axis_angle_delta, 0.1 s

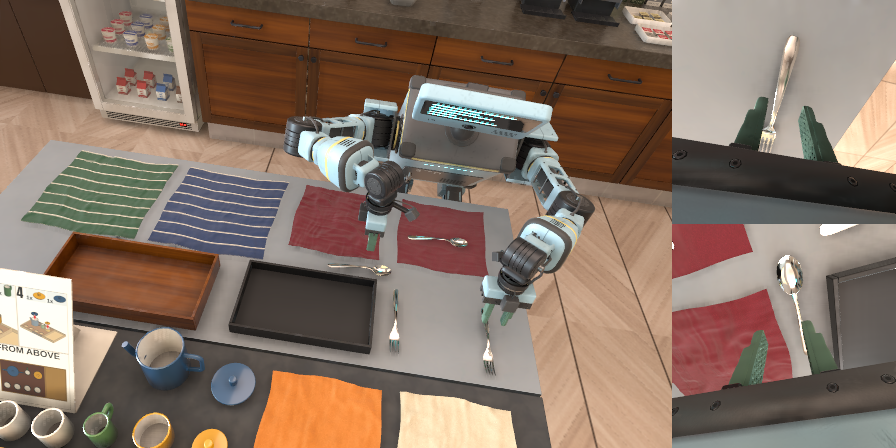R 562 -222 105, 1 1 -100, 100 -2 1, 38. L 710 103 53, 12 1 -99, -1 100 1, 35. Base. Camera 1378 -289 1010, -69 -3 -73, -13 99 9

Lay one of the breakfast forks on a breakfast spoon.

right position: -0.3 -0.3 0.0; rotation: -0.36 0.14 0.92 1.3
left position: 0.3 -0.1 -0.2; rotation: 0.22 -0.29 -0.93 1.2
base: 0.0 0.0 0.0
